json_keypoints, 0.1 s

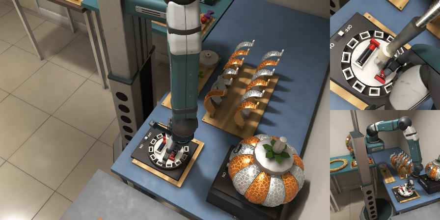R 247 -405 79, -20 -45 -87, 11 88 -47, 43, tips 15 7 124, 15 86 125, 6 44 74. Base. Camera 419 -863 978, -23 56 -79, 92 38 0
{"arm": {"points": [270.7, -351.5, 183.3, 243.5, -432.3, 93.3, 250.1, -377.4, 63.8], "thumb": [15.2, 7.3, 124.4], "index": [15.4, 86.4, 125.1], "middle": [6.3, 43.5, 74.1]}, "base": [0.0, 0.0, 0.000]}

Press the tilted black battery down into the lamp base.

{"arm": {"points": [271.7, -351.4, 175.3, 244.4, -432.0, 85.1, 251.1, -377.1, 55.8], "thumb": [15.2, 7.4, 124.4], "index": [15.4, 87.1, 124.9], "middle": [6.3, 43.5, 74.2]}}
